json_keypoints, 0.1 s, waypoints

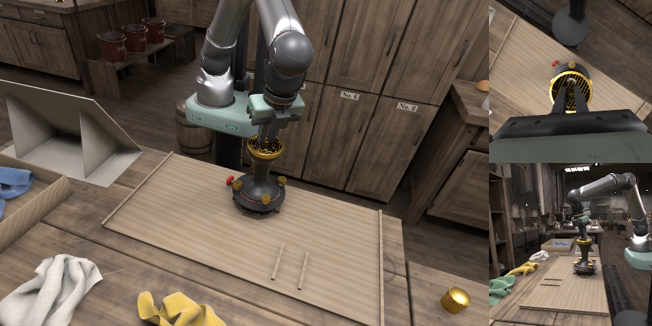R 444 327 229, -20 -16 -97, -63 78 0, 15. Camera 1011 462 610, -74 -24 -62, -36 93 6
{"arm": {"points": [468.1, 346.2, 345.1, 455.0, 313.3, 229.2, 433.4, 340.2, 229.1]}}

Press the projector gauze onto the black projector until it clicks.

{"arm": {"points": [468.0, 345.9, 341.1, 450.3, 318.9, 225.1, 437.8, 334.5, 225.0]}}
